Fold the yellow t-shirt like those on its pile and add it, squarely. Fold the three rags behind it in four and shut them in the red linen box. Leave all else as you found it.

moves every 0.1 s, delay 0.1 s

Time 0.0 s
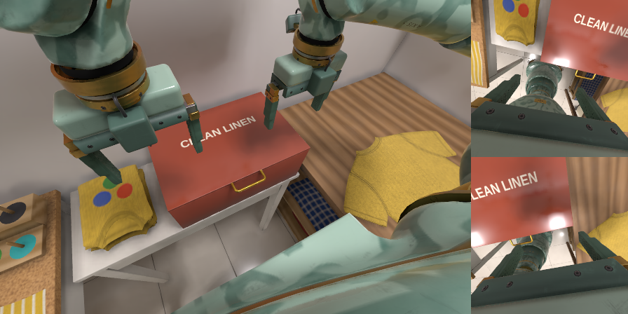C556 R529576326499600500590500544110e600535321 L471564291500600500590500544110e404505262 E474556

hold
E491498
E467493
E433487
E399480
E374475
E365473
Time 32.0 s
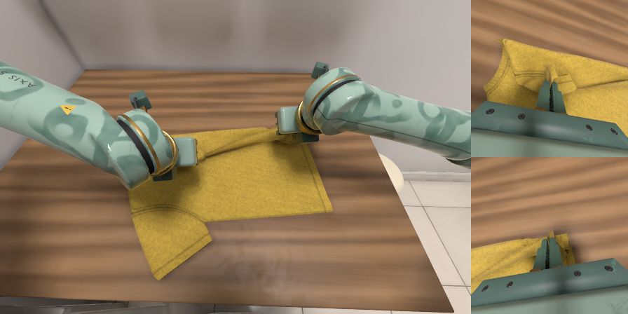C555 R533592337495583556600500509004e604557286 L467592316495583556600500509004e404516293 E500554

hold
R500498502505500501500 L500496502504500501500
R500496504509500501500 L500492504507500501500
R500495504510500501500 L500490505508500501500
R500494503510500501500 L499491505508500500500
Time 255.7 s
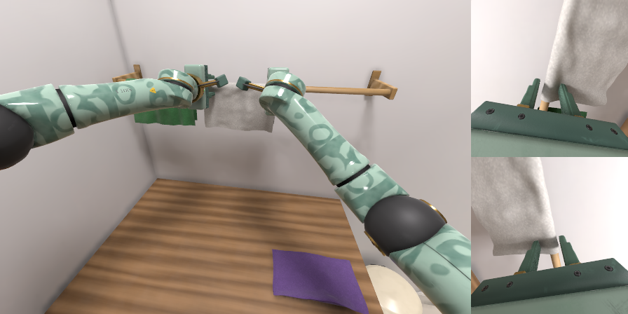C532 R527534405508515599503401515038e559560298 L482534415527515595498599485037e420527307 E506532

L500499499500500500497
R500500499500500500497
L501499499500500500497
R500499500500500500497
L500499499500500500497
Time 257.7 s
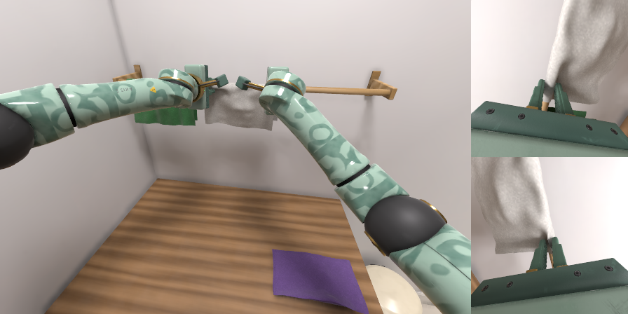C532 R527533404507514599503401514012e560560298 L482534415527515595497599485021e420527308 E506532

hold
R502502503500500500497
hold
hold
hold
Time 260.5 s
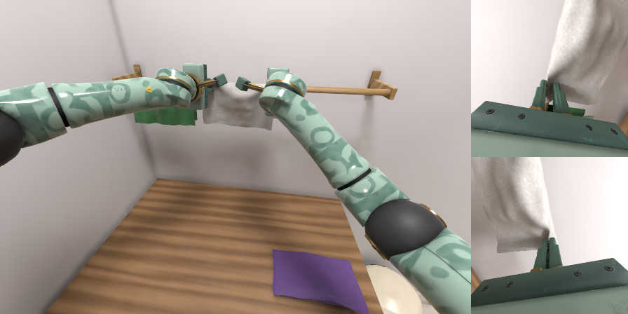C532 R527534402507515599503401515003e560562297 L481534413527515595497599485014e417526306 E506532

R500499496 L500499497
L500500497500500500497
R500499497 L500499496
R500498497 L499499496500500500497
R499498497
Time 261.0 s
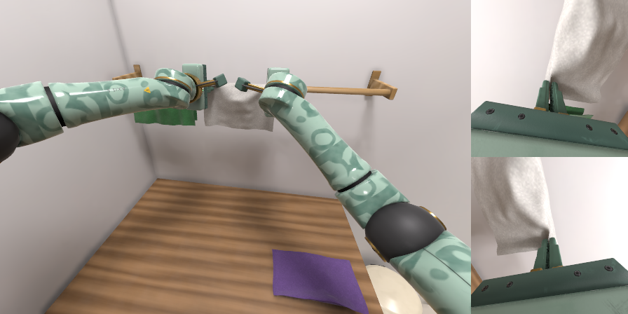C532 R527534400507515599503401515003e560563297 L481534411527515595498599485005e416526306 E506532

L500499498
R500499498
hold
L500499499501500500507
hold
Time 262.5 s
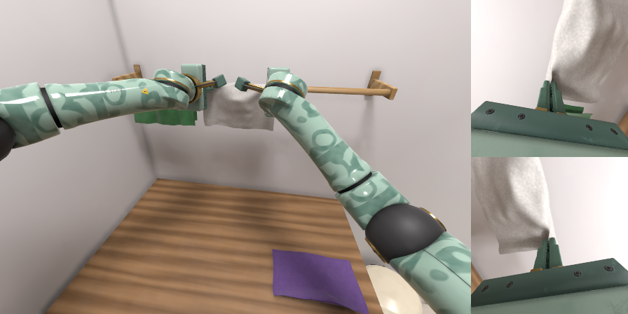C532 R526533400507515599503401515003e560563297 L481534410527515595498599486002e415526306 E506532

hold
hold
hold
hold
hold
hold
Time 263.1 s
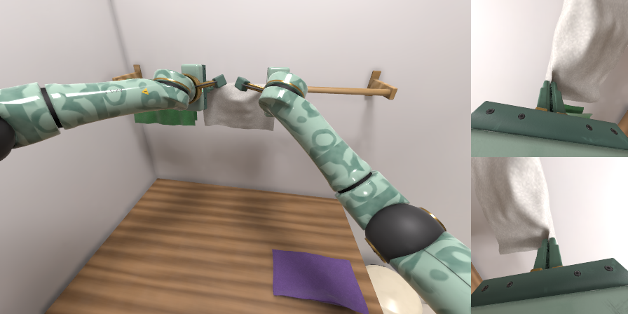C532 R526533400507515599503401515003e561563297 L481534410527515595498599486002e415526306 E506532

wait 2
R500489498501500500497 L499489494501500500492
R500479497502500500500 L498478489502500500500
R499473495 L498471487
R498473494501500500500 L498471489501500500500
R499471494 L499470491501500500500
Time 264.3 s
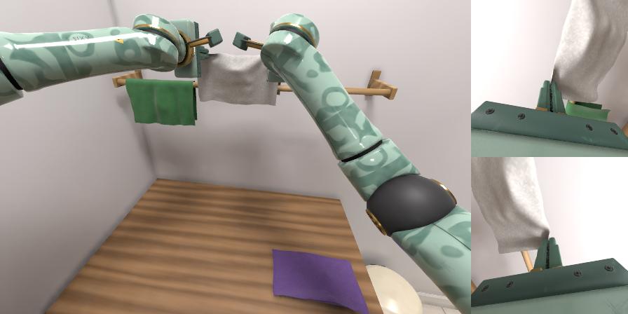C532 R526509394508512599502401512002e558549299 L480509402527512596498599488002e413512300 E506532

R496483480498500501500 L496483481498500500500
R495485474498500501500 L495485474498500501500
R495489471497500500500 L495489471498500501500
R496493472497500500500 L495494471497500501500
R497500475496500501500 L496501475496500501500
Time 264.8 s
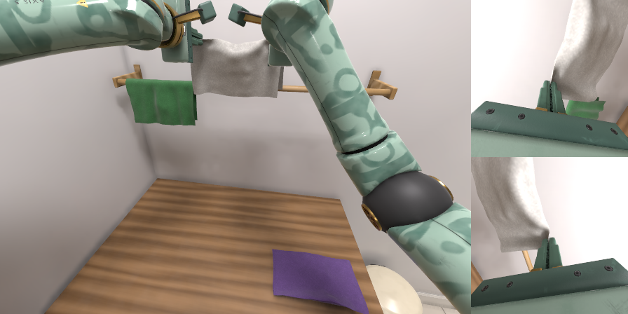C532 R523502382507516598503401516002e555549299 L477502390526516595497599484002e406507294 E506532

R497508478496501501500 L496507478495500501500
R497515480495501501500 L496515481495500500500
R497523482495500501500 L497522482495500501500
R497530483495500501500 L497530483495500501500e489504495
R498532486496500501500 L498532485496500501500e489505496
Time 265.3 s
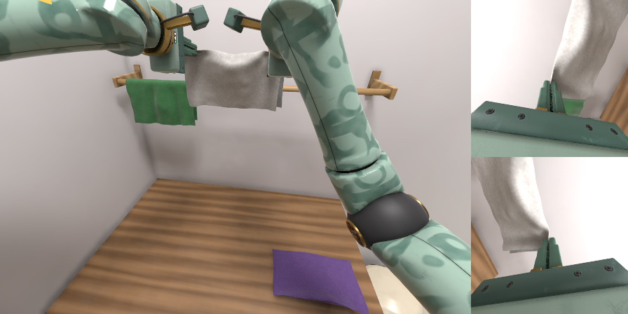C532 R522511372506524597504403524002e551559298 L475511380526524593495597476002e400508290 E506532

R500497501500500500500 L500499499500500500500
L500501498
hold
hold
R500499499
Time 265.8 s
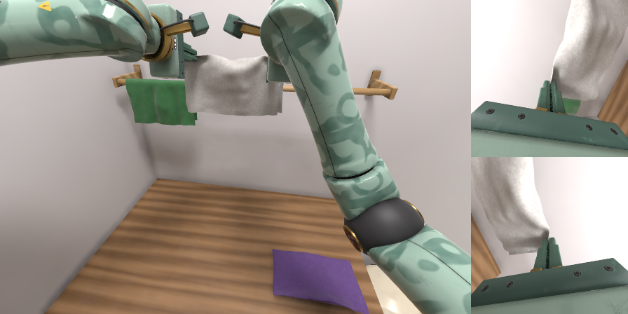C532 R522511372506524597505403524002e551558298 L475511380526524593495597476002e400508290 E506532

hold
hold
hold
R500519497499500500500 L499519497498500500500
R500538495497500500500 L498538495496500501500
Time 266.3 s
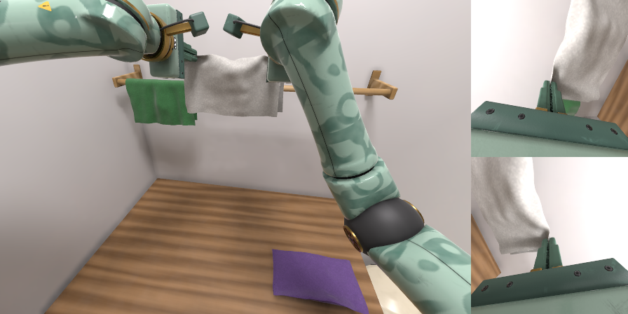C532 R522513372506524597505403524002e551561297 L476513380526525593495597475002e399508291 E506532

R498548496495500501500 L496547496496500501500
R496546496494500501500 L495546496495500500500
R496546496495500500500 L495546496495500500500e495514504
R499545497495501500500 L498546496495500501500
R501545498495501501500 L500545497495500501500
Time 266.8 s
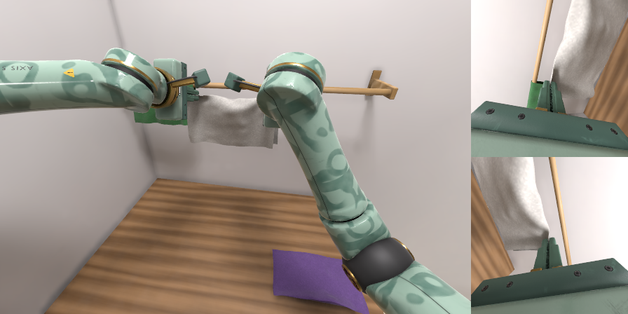C532 R522538370506532594506405532002e553577292 L474538378526533591494594467002e396517293 E506532

R500545498495500501500 L500545499495500501500
R500545499495500501500e511522488 L499545499495500501500
R500544499495500501500 L500544499495500501500
R501544501495500501500 L500544500495500501500
R501545503494500500500e505512493 L501544504495500500500e505517508
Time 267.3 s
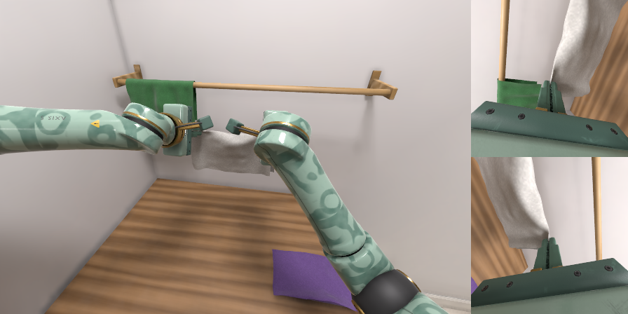C532 R521561370506540591507409540002e558589286 L474562378525541587493591459002e397527297 E506532

R502544509494500500500e510512492 L502543509495500500500e509516510
R503543513495499501500 L503543513495500501500e512516511
R504543516495500502500 L503542516495500501500
R504542518495500501500 L503542519495500501500
R504542521495500501500 L503542521495500501500
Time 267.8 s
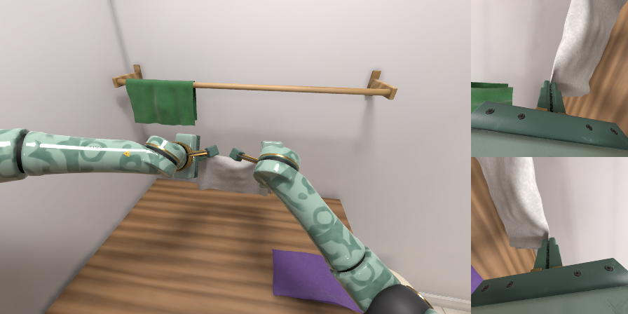C532 R523582376506548587509413548002e562593283 L476582385525548584492587452002e401534302 E506532

R504540522496499501500 L504540522495500501500
R504538522496499501500 L504538522496500500500
R505536522497500501500 L504537522497500500500
R504535524497500501500 L504536525497500501500e528518510
R504534526 L504535527497500501500e533517510
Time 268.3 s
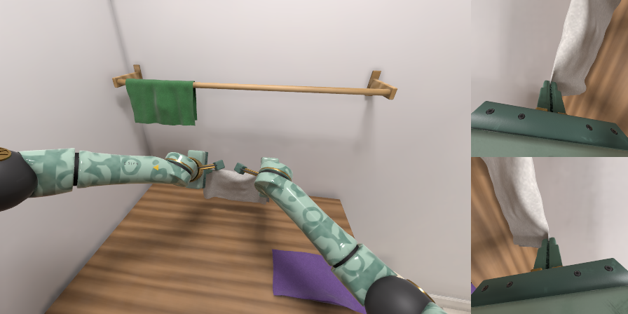C532 R525605390505555583510417554002e562590285 L478605398524556580490583445002e416546308 E506532

R505533528498500500500 L505534529e538519509
R505530527497500500500 L504531528498500500500
R503517517 L503517518
R501504506 L501504506
hold
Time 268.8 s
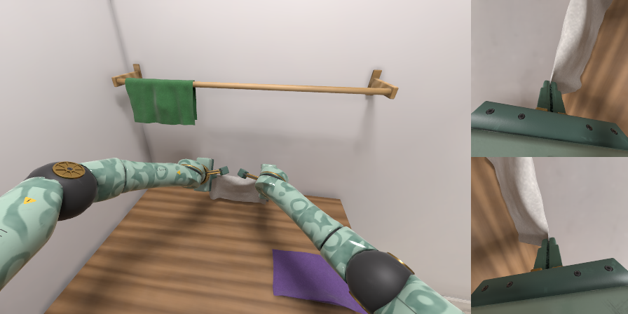C532 R527617400505558581510419557002e555582290 L480617408524558578490581443002e431553311 E506532

hold
R500499500
hold
L500499500
R501499500 L501499500
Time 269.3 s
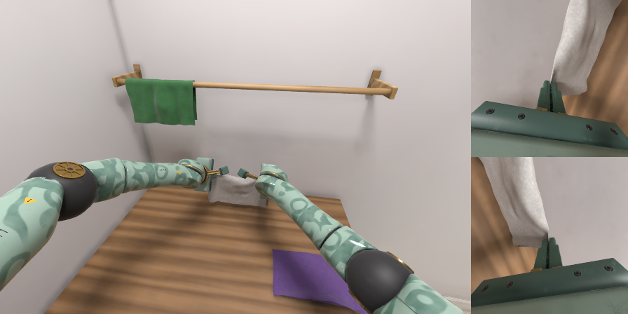C532 R527617401505558582510419557002e555582290 L480617409524558578490581443002e431553311 E506532

hold
hold
hold
hold
hold
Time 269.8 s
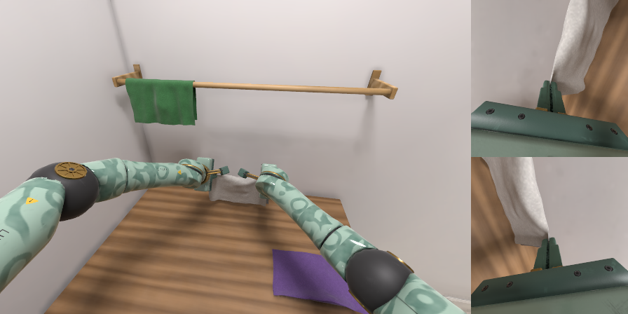C532 R527617401505558582510418557002e555582290 L480617409524558578490581443002e431553311 E506532

hold
hold
hold
hold
hold
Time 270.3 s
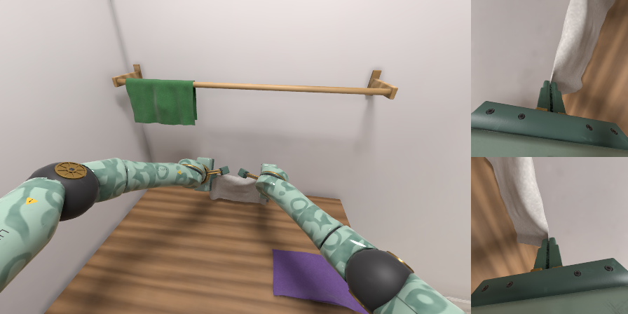C532 R527617401505558582510419557002e555582290 L480617409524558578490581443002e431553311 E506532

hold
hold
hold
hold
hold
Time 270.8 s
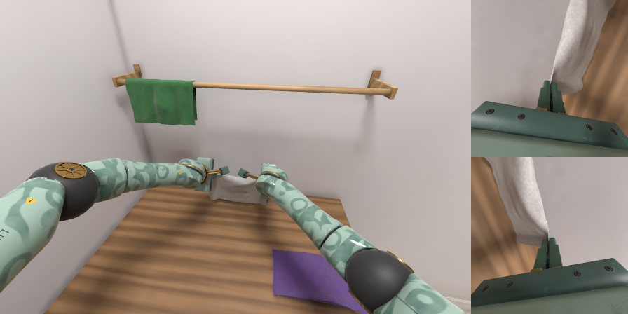C532 R527617401505558582510419557002e555582290 L480617409524558578490581443002e431553311 E506532

hold
R500510499499500501500 L500510499499500500500
R500521499498500501500 L500521499498500500500
R500524498 L500524499498500501500
R499519496498500500500 L499519497498500501500
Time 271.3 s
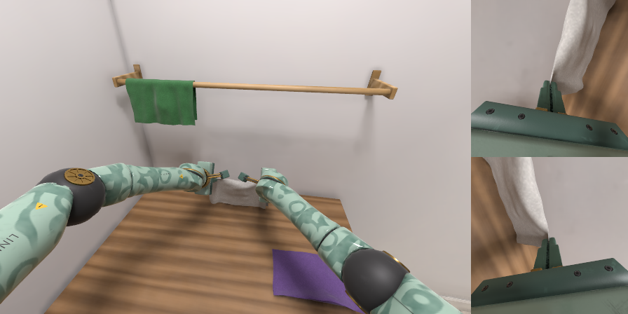C532 R527624401504559581511420558002e553581290 L480624409524560577490580441002e434558311 E506532

R498515489 L498515488e491512497
R497512482498500500500 L496512481499500500500e478510496
R496512477 L495510477499500500500
R496512476 L497511477
R497513477 L497512478
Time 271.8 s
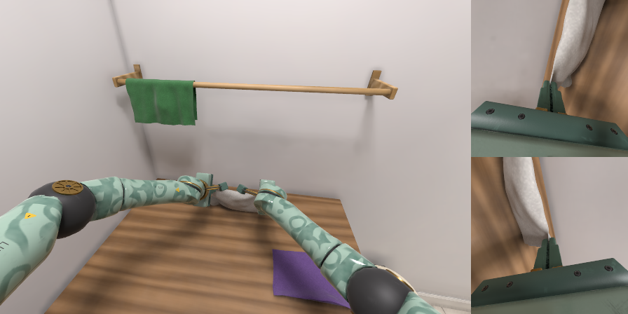C532 R526631392504561579511421560002e557591284 L478631400524561575489579439002e425562309 E506532

R497514480 L497513479
R496514481 L497513481
R496515482 L497515482
R497515482 L497515482
R497515482 L497515481
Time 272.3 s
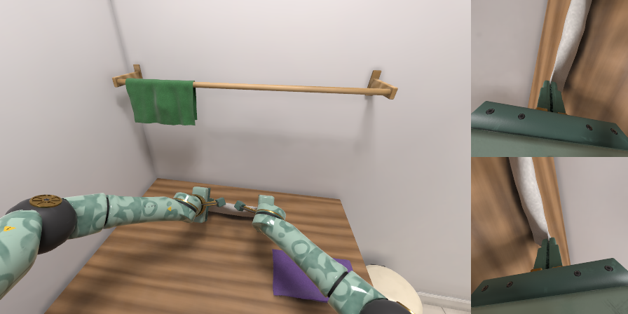C532 R524639382504561579511421560002e560600277 L477639390524562575489579439002e418568305 E506532

R497516482 L496516481
R497516482 L497516482
R497516483 L497516483
R497516483 L497516483
R497516482 L497516482
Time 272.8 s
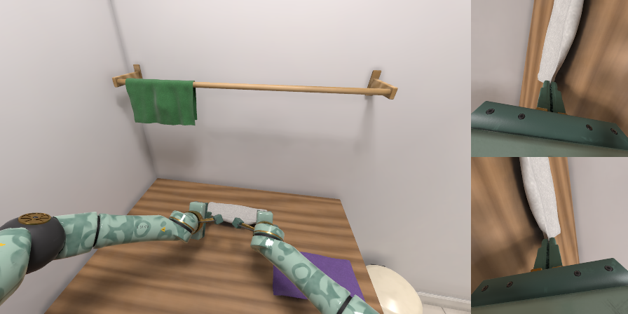C532 R522648373504561579511421561002e561606271 L475647381524562575489578439002e413575301 E506532

R497514481 L497514482
R497513480e506508488 L497513481
R497512481e506507489 L497512481
R498508488e503505493 L498507487
Re500502497
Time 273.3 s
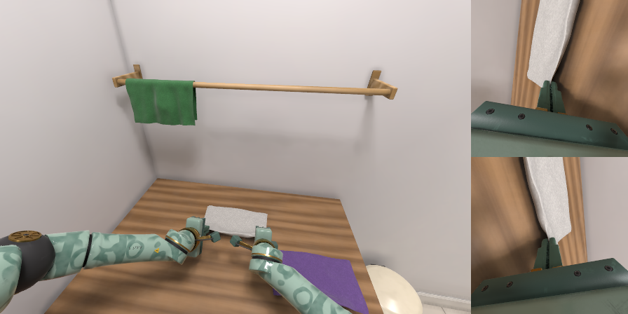C532 R521654364504561579511421560002e563610265 L474654372524562575489579439002e409580297 E506532

hold
hold
hold
R499495495500500500514 L499495495500499500514
R498491490 L498491490e492493500
R498491485 L498491485500500500500
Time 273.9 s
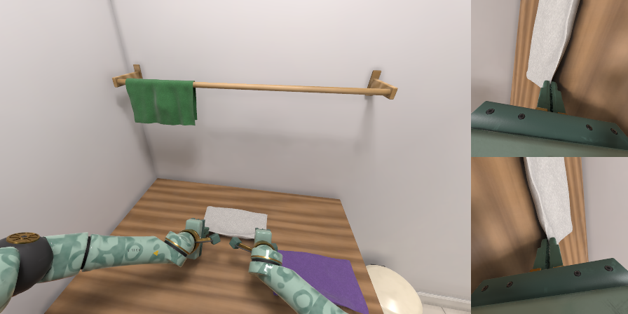C532 R520653363504561579511421561016e564611263 L473653370523562575490578439016e408579297 E506532

R498493483 L497493484
R497494484 L497494485
R498493488 L498493487
R499491492 L499491491
R500489495 L498488495
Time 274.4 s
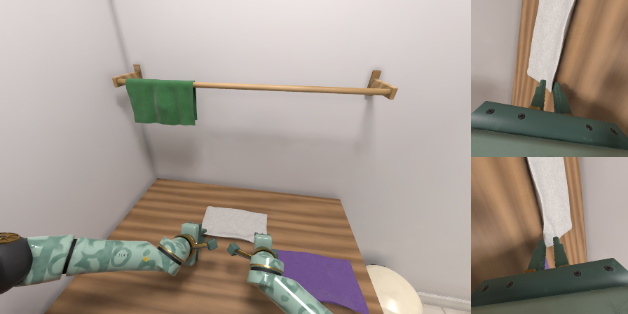C532 R519649355504561579511421561016e566614258 L472649363523562575489578439016e402578295 E506532

R501486497 L498485498
R501483497 L498483498
R501482498 L499482498
R502482499 L498482500
R502482500501500500500 L498482501502500500500
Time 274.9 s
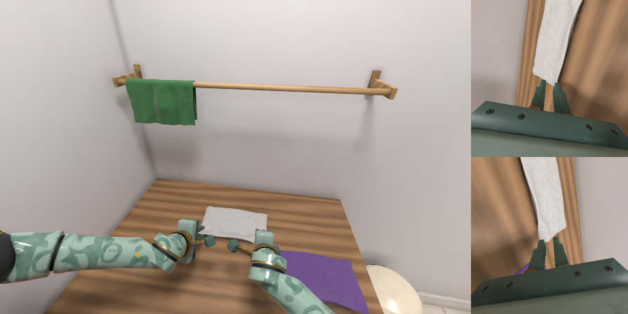C532 R520641354504561579511421561016e566614258 L471641362523562575489578439016e399573295 E506532

R502483501503500500500 L498483501503500500500
R502483501504500499500 L498483502504500499500
R503483501504500499500 L498483503504500499500
R503483502504500499500 L499483503504500499500e496493500
R503483503505500500500 L499483503505500500500
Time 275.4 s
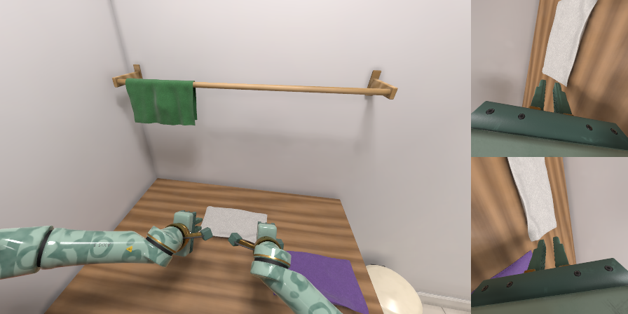C532 R521632354505557582510418556016e568614258 L470632363524557578490582443016e396570294 E506532

R503483504505500499500 L498483504505500500500
R503483504504500499500 L498483504504500499500
R503483505504500499500 L498482506504500499500
R504484505504500500500 L499484506504500499500
R503489503 L499490503
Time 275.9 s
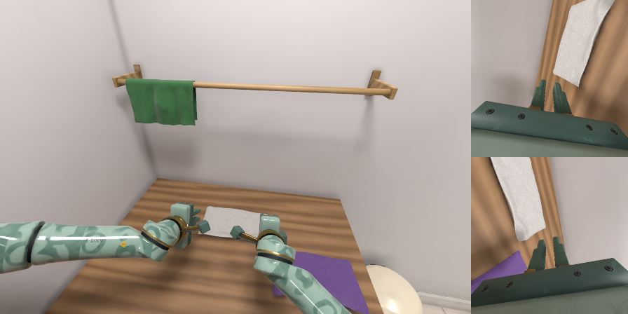C532 R523625356505551586509414551016e569613259 L469625365525551582491586449016e394568294 E506532

hold
hold
hold
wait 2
R499500499
hold
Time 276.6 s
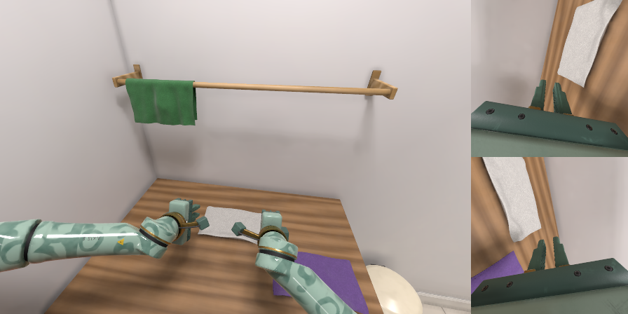C532 R523622357505549587509413549016e569613259 L469622366525550583492587451016e393568293 E506532

hold
hold
B500496499
B499485496
B498471493
B498463491
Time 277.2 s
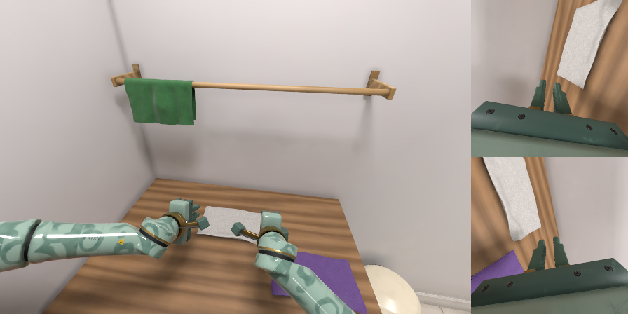C532 R523622357505549587509413549016e572613258 L469622366525550583492587451016e397568293 E506532

B498464491
B498474493
hold
R497499499500500499500
hold
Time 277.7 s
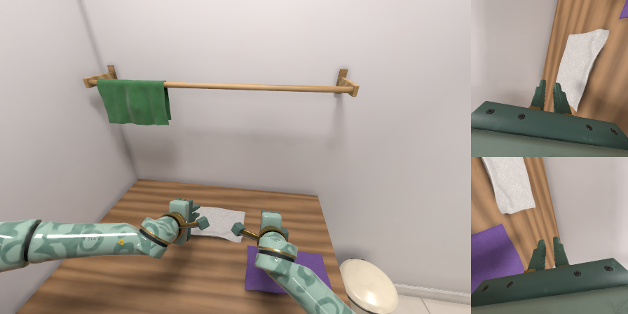C532 R523622357505549587509413549016e569613259 L469622366525550583492587451016e393568294 E506532

hold
hold
hold
hold
R499485500503500500522 L492482505503499500522
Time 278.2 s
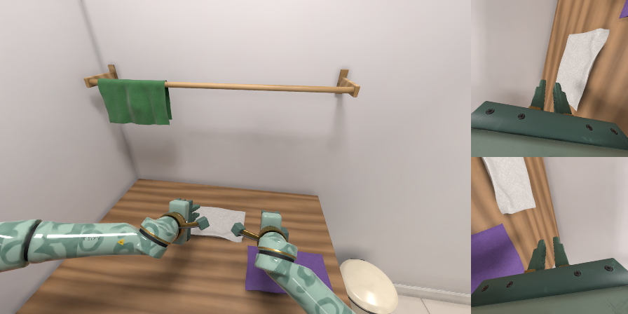C532 R523622357505549587509413549016e569613259 L469622366525550583492587451016e393568293 E506532

R498470501505499499500 L484464510506498500500
R497462502507499499500 L479455513507498499500
R497463502507499499500 L480456513507498499500
R498464503507499499500 L481457515507498500500e487480494
R499464503507499499500 L482457515507498500500
